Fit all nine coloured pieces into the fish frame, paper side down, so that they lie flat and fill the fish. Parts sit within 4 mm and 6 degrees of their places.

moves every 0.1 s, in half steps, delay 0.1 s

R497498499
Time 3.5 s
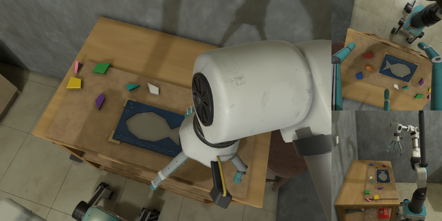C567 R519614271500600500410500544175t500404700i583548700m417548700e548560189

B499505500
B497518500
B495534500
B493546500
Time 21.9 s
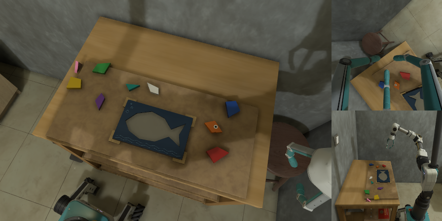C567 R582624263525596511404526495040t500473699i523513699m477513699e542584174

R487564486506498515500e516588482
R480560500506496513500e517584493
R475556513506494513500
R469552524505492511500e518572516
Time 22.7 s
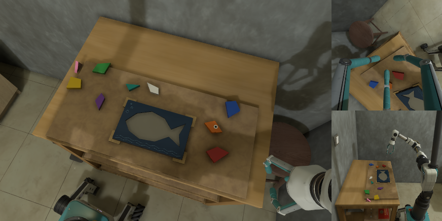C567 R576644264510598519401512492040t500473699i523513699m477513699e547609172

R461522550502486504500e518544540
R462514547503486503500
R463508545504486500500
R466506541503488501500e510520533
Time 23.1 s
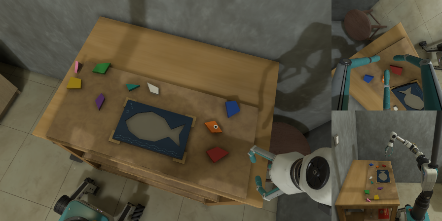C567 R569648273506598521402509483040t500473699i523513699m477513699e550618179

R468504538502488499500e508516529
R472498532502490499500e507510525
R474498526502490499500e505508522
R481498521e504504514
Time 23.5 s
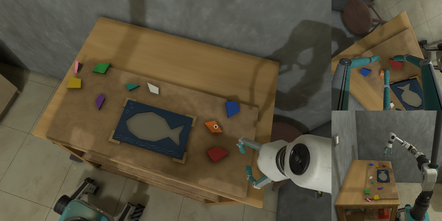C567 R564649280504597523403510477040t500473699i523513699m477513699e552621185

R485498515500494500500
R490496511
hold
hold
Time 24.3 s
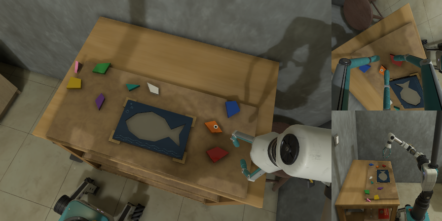C567 R561649284504597523404510474043t500472699i524514699m476514699e553622189

R454508599482538510500e513508640
R447520619474554511500e508486658
R442538623470564511500e498472656
R453562603473558508500e493470619
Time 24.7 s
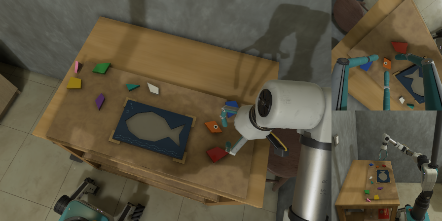C567 R553652300501599512400502496050t500468699i527516699m473515699e555624210

R468574571482544504500e493478569
R482574534491524500500e497488523
R490562513497512499500e501494497
R497540503500504500500e502496490
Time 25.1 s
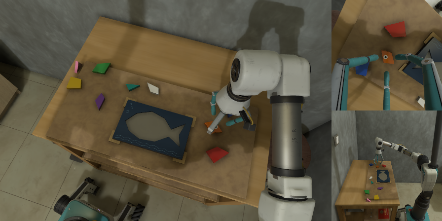C567 R548665311501600500402501520050t500468699i527516699m473516699e554620226

hold
R497502499
hold
hold
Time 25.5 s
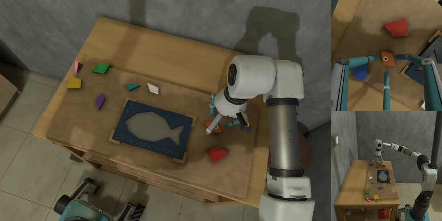C567 R548668311501600500402500521050t500468699i527516699m473516699e554619225

R496506500
R495514498
R495522498
R497522499
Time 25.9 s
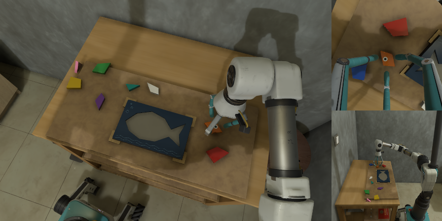C567 R548670311501600500402500521050t500468699i527516699m473516699e554619225

R497520499501500502500
R497518499
R497516499
R497512499
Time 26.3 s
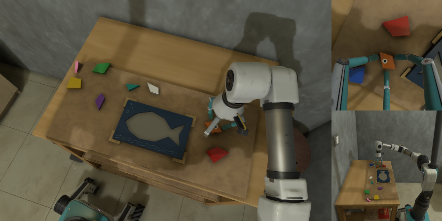C567 R548674311500600500402500521050t500468699i527516699m473516699e554621224

hold
hold
R497498499
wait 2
Rt500505500i496498500m504498500
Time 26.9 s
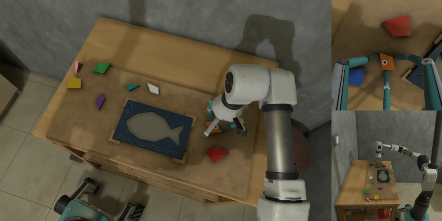C567 R548676311500600501402499521050t500468699i527516699m473516699e554622224

Rt500510500
Rt500504500i496498500m504498500
Rt500504500i496498500m504498500
Rt500499500i496497500m504498500
Rt500502499i498498499m502499499
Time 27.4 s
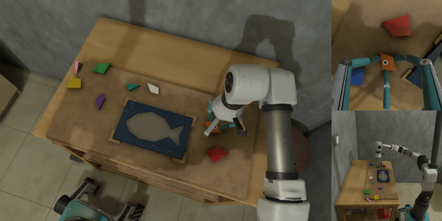C567 R548676311500600501402499521038t500476699i523514700m478513700e554622224

Rt500504499i495497498m505497498
hold
R496486500m504498499
R495468498500498500500
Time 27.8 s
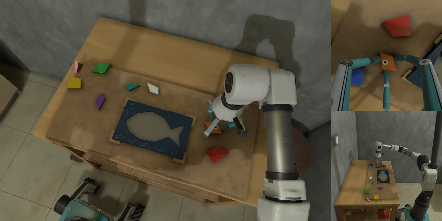C567 R548676311500600501402499521037t500477699i523513699m479512699e554622224

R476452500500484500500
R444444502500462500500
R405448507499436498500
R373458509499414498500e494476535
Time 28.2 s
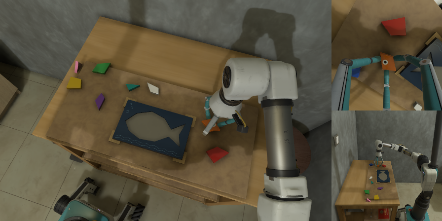C567 R543669312499600501400499509037t500477699i523513699m478512699e554620225

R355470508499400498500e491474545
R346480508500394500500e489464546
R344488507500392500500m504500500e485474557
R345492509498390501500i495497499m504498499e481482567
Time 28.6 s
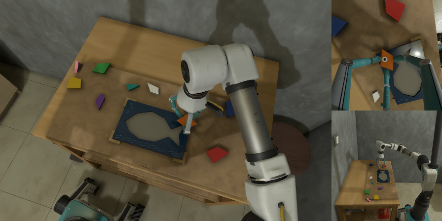C567 R520664313500600501411501454031t500478699i520512698m481511698e553615233

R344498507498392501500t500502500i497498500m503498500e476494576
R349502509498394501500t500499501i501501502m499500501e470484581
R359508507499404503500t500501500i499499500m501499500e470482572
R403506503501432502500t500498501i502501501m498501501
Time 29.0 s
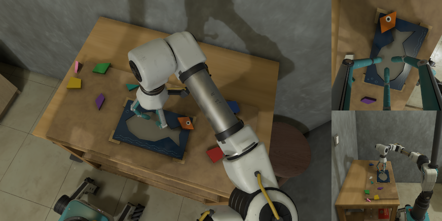C567 R494664315501600500456500410028t500479699i518511699m483510699e548612246

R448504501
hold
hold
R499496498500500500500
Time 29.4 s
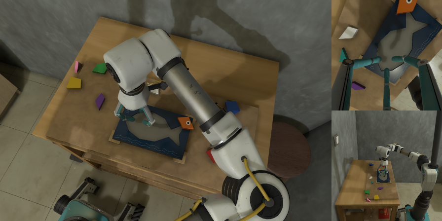C567 R485665315500600500477500403030t500478700i519511699m482511700e545610252

R504482498500498500500t500494500i505503500m494503500
R517466499500494500500t500490500i508505500m491505500
R553466497500484500500i507504500
R593476494500472500500
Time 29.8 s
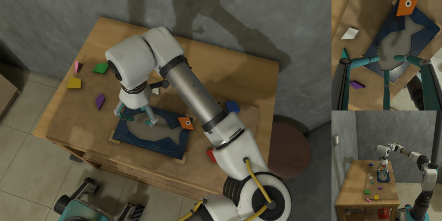C567 R487662315500600500479500402046t500470700i525515700m475515700e545609252

R628492492500460500500
R645502493500454500500
R641508493499454498500
R623512492499460498500
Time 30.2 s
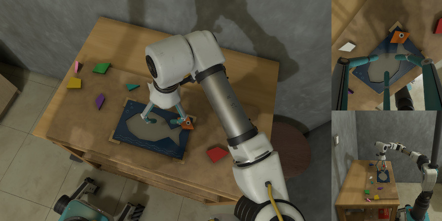C567 R508661314499600500501500400050t500468700i527516700m473516700e550610241

R589520494501470497500
R557524497501480497500
R528518499
hold
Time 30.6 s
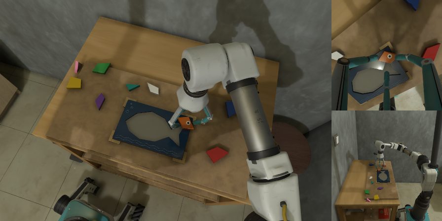C567 R523665313500600500518500402050t500468700i527516700m473516700e552612233

hold
R497498499500500500500
hold
hold
R497506499
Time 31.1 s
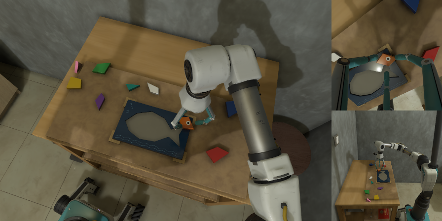C567 R524665314500600500519500402050t500468700i527516700m473516700e553613232

R497514497
R497522497
R497524499e502506490
R497522499
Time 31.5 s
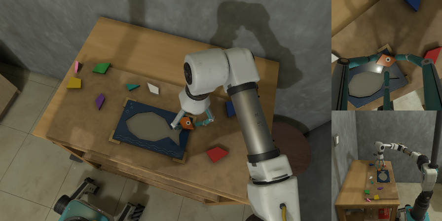C567 R524668313500600500519500402050t500468700i527516700m473516700e553614231

R497518499
R497514499
R497512499
hold
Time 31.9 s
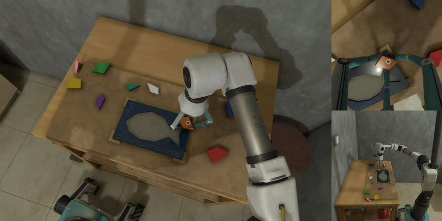C567 R524672313500600500519500402050t500468700i527516700m473516700e553614231

R497502499
hold
hold
Rt500506500i496497500m504497500
hold
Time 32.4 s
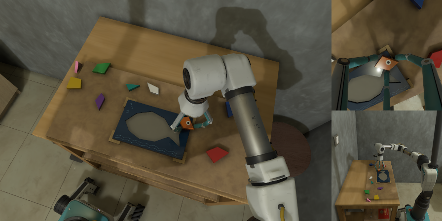C567 R524673313500600500519500402050t500468700i527516700m473516700e553615231

Rt500506500i495497500m505498500
Rt500505500i495498500m505498500
Rt500503499i497499499m503499499
Rt500504498i495497498m505497498
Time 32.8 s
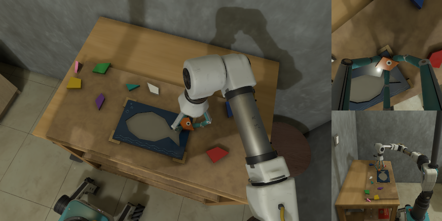C567 R524672313500600500519500402037t500476700i522513700m478513700e553615231

R496486500500498500500
R493468499500494500500m505497499
R478456501500478500500t500502500i496499500m506496499
R457456501500454500500
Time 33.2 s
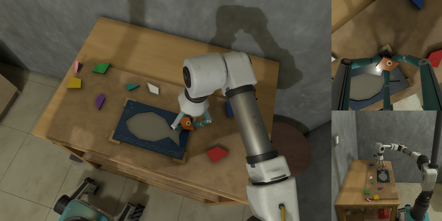C567 R524670313500600500521500402036t500477699i521511699m478513699e553614231

R432464504500426500500i496500499
R415474504500406500500
R404482505500394500500
R399488504500390500500e486496548
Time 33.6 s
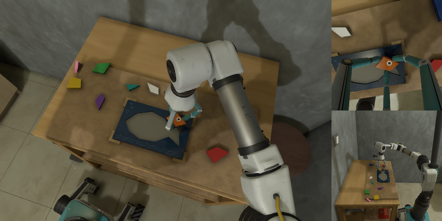C567 R513665314500600500559500419036t500477699i521512699m478513700e552612236

R399492504500388500500e484496548
R399496503500388500500e481498552
R401500504501388502500e479504553
R401504504499390503500e476508556
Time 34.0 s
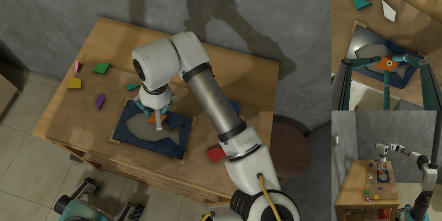C567 R497664315500600500596500471036t500477699i521512699m478513700e549611245

R410508504499398503500
R418510503500410500500
R435518502500428500500
R452526501501450502500
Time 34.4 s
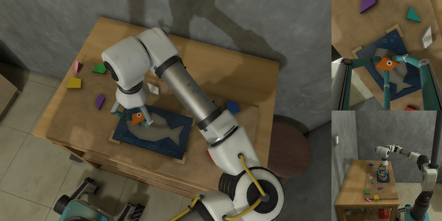C567 R482665315500600499596500529036t500477699i521512699m478513700e544612255

R471526499501470502500
hold
hold
hold
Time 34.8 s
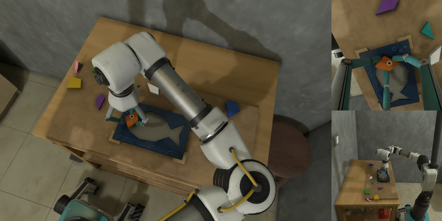C567 R478669316499600500589501546036t500477699i521512699m478513700e542615258

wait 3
R499498498
Ri496501500m506497498
hold
hold
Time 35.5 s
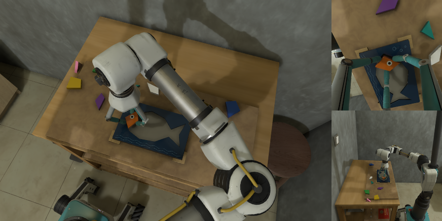C567 R478669315499600500589501545036t500477699i521512699m478513700e543615258

hold
R496500500501494497500
R494502501500490496500
R493504499500490496500
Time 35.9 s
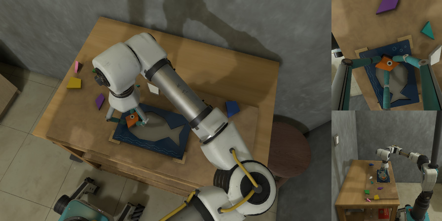C567 R478670316500600500588500547036t500477699i521513699m478513699e543615258

R496506500
R497508499
R497508499
R497508499
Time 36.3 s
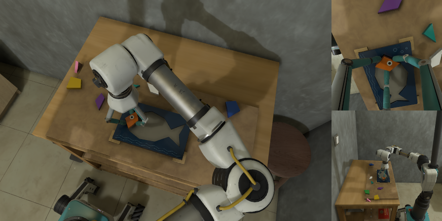C567 R478671316501600500587499550036t500477699i521513699m478513699e542615259

R497506499
R497506499
R497504499
hold
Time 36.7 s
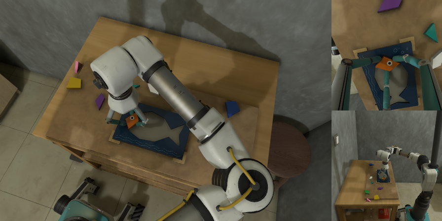C567 R477673316501600500587499550036t500477699i521513699m478513699e542616259

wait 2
Rt500501500i497499499m505498499
Ri499500500m502499500
Rt500499500i501500500m499500500
Rt500499500i501501500m499501500
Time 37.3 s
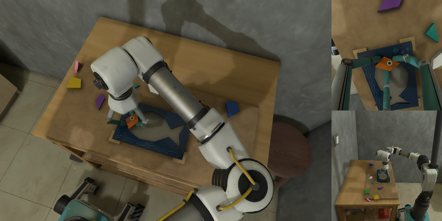C567 R477673316501600500587499550036t500477699i521512699m477513700e542616259

Rt500498500i502502500m498501500
Rt500497500i502502500m498501500
Rt500495500i504502500m497502500
Rt500495500m498501500
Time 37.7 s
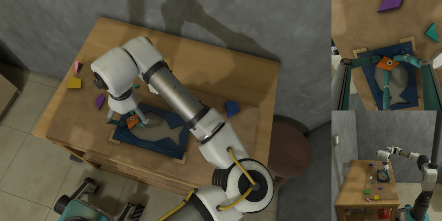C567 R477673316501600500587499550041t500474699i523514700m475514700e542616259

hold
hold
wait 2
R499478503i499499500m501500500
R504458509500506500500t500504499i494496498m507496498e500474500
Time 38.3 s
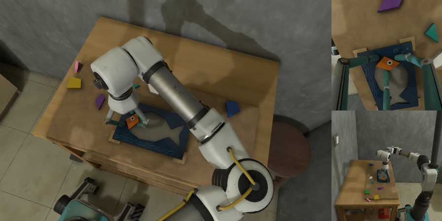C567 R478673316501600500587499550048t500469699i526515700m473515700e542616259

R519446540500526500500t500502500i498499500m502499500e495448504
R539452570500550500500i498499500m502499500e491448510
R557464606501574502500t500505499i494496499m506496499e484462522
R567482624501586502500t500501500i499499500m501499500
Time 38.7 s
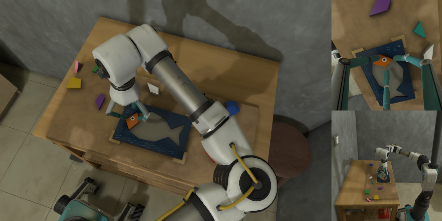C567 R480666321501600500592499539042t500471699i523513699m477514699e541610260

R568496621501584502500t500505499i495497499m505497499
R559508605502574499500t500499501i504502501m496502501
R542518576502556499500
R525526548503536497500
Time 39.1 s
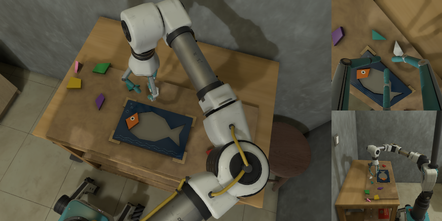C567 R491664341499600499600501493033t500476699i519511698m481511699e537607266

R512522523502518499500m499501500
R504512509
R499502503502502499500
hold
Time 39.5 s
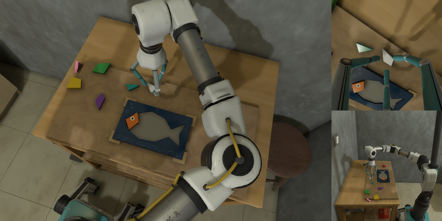C567 R495668347499600499597501477040t500474699i523513699m477513699e535609269

hold
hold
R498506496
R498514496
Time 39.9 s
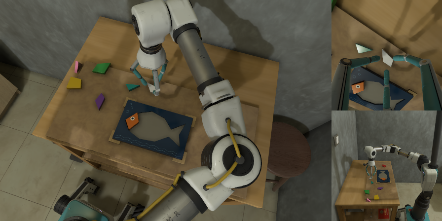C567 R495668347500600500597500476040t500474699i523513699m477513699e535609269

R498522496500502500500
R497524499
R497522499
R497520499
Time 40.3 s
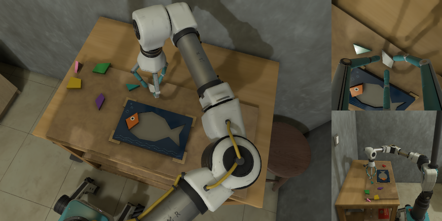C567 R495672347500600500597500476040t500474699i523513699m477513699e536610268

R497516499
R497512499
hold
hold
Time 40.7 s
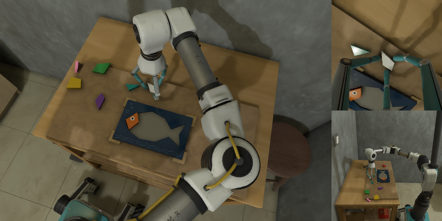C567 R495675347500600500597500476040t500474699i523513699m477513699e536612268

hold
Rt500503500i498499500m502499500
Rt500505500i496498500m504498500
Rt500505500i496498500m504498500
Rt500505500i496498500m504498500
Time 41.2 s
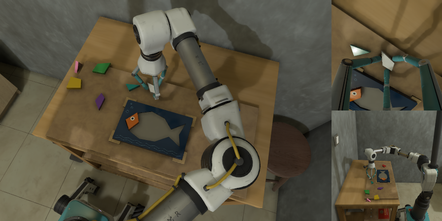C567 R495675347500600500597500476033t500478699i520511699m480512699e536612268

Rt500504500i496498500m504498500
Rt500501500i496498500m504498500
Rt500504498i495497498m505497498
hold
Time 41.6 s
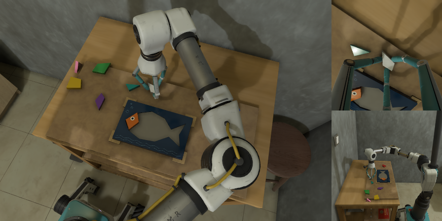C567 R495675347500600500597500476028t500480700i518510700m482510700e536612268

R497494499t500504499
R498476496500504500500t500503500m504498499
R501456493500512500500
R505448482500540500500
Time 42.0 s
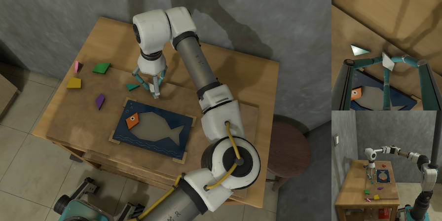C567 R495674347500600500597500475027t500481699i518510699m482510699e536612268

R511454469500568500500
R516466456499594498500
R519472448499608498500
R520478446499616498500e529488452
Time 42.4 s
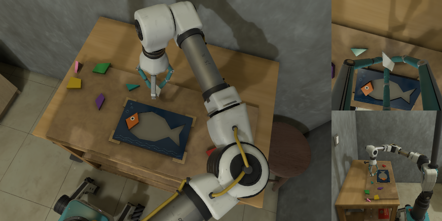C567 R498667342500600500580500439027t500481699i518510699m482510699e538609265

R520484446498620501500
R522488445498622501500
R520490446498622501500m505499499
R521490443499620498500
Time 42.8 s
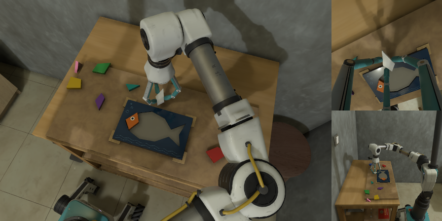C567 R502664333500600500523500403027t500481699i518510699m482510699e543607257

R519492444499620498500
R522496445500620500500
R520498446498620501500e522498445
R522498445498620501500
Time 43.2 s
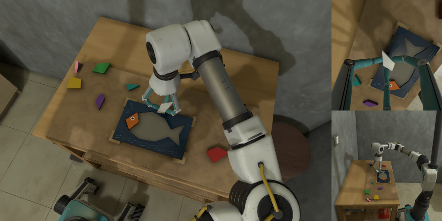C567 R506664324500600500455500411027t500481699i518510699m483511699e547607248

R520498446498620501500
R520500446500622500500
R520502446500622500500
R520504446497620499500
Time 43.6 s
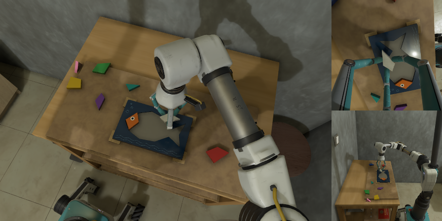C567 R509664314500600500408500461027t500481699i518510699m483511699e550607238

R520506446497616499500e514500442
R518508451498606501500
R515510459500594500500
R510518467500570500500
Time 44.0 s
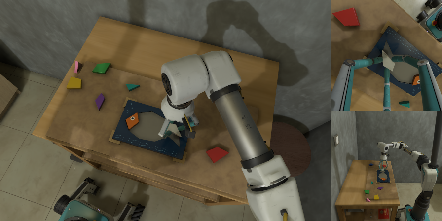C567 R513665306500600500403500525027t500481699i518510699m483511699e553607229

R506524480498548501500
R502520488
R500508496500512500500
hold
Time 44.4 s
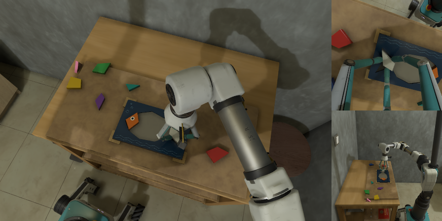C567 R515669302499600500414500550027t500481699i518510699m483511699e554609224

R497498499
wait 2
R497498499499500498500
R499500498
R499504498
